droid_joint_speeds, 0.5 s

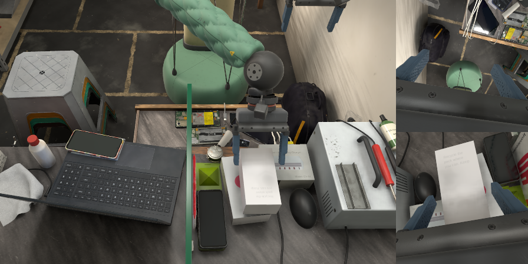R joints 57 2 -61 48 18 -55 50, 1080 68 214, 64 0 -76, 0 -100 0, 98. L joints 39 31 -36 104 50 -115 43, 763 209 357, 0 0 -100, 0 -100 0, 110. Torso joints 841. Camera 1482 -93 894, -58 2 -82, 1 100 2

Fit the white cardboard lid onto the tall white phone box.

[-0.06, 0.21, 0.00, 0.63, -0.02, -0.41, 0.13, 0.11, 0.00, 0.00, 0.00, 0.00, 0.00, 0.00, 0.00, 0.00, -0.001]
